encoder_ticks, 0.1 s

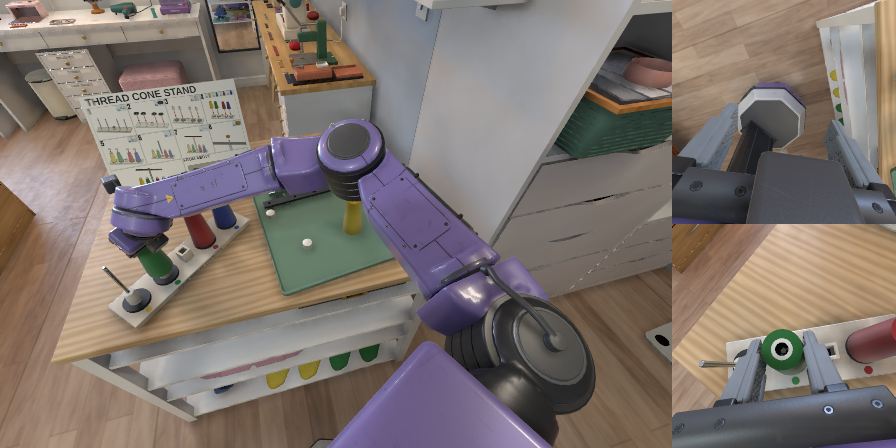R joints 102 17 68 77 60 56 39, 680 -13 146, 59 19 -79, 31 -95 0, 41. L joints 136 67 55 119 74 109 -134, 427 278 228, 0 0 -100, 56 -83 0, 94. Torso joints 687. Base. Camera 109 -53 642, 50 -45 -74, -67 -74 0
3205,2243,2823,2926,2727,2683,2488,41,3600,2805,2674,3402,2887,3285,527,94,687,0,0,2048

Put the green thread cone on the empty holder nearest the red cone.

3185,2238,2816,2920,2710,2666,2508,1,3600,2806,2674,3402,2887,3286,527,94,687,0,0,2048
